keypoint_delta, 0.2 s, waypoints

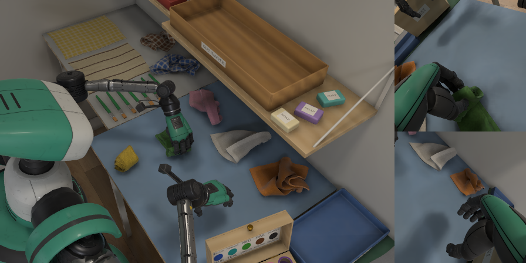R 45 963 572, 1 100 0, 75 -1 66, 60, tips 15 9 124, 21 84 125, 4 84 125, -13 85 121, -27 87 109. L -66 1050 855, -1 100 4, -44 -4 90, 11, tips 15 -35 123, 21 -61 125, 4 -62 125, -13 -57 121, -28 -59 109. Base. Camera 1092, 1 75 67, 100 -1 0

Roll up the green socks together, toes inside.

R500500500503500502496500497i500500500m500500500 L485502531531499435522488457t500497499i500502499m500500500r500500500l500500500 B500500500
